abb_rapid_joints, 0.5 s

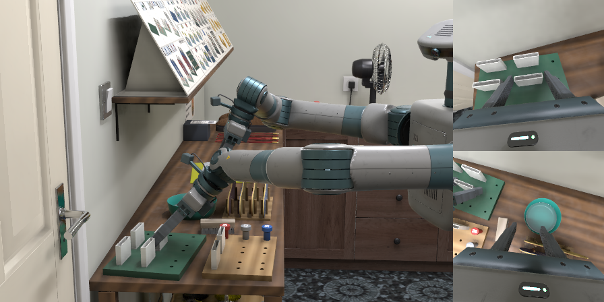R joints 88 50 -68 116 73 -101 70, 634 -283 949, 42 -7 -91, -16 -99 0, 64. L joints 96 13 -102 84 58 -54 63, 808 -59 856, 63 -25 -73, -38 -93 0, 86. Torso joints 557. Base. Camera 931 1587 1446, -17 -96 -22, -98 18 -1
T_ROB_R: MoveAbsJ [88.0,49.6,-68.4,116.3,73.1,-101.3,70.4], vmax, fine, tool0;
T_ROB_R: g_MoveTo 64.3;
T_ROB_L: MoveAbsJ [95.5,13.2,-102.5,83.7,58.2,-54.0,63.1], vmax, fine, tool0;
T_ROB_L: g_MoveTo 85.7;
Set_torso [557.4];
Set_base [0.0,0.0,0.0];

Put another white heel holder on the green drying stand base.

T_ROB_L: MoveAbsJ [97.6,13.8,-101.2,84.7,60.5,-55.8,62.1], vmax, fine, tool0;
